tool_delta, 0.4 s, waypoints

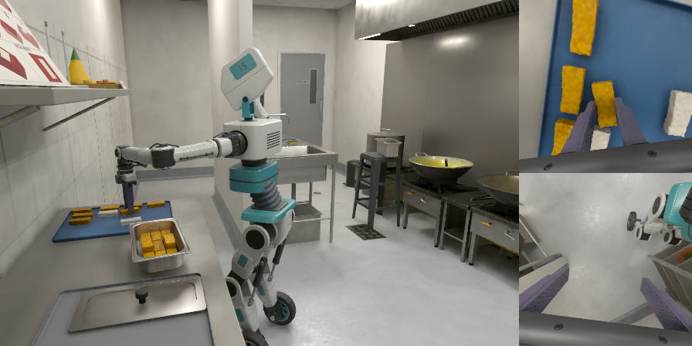R -14 132 2231, 0 100 0, -42 0 -91, 128. L -601 524 1518, 0 100 0, 62 0 -78, 34. Base. Camera 555, 0 23 97, 100 1 0

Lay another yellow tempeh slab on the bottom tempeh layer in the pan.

R500500500 L500500480500500501497 B500500500
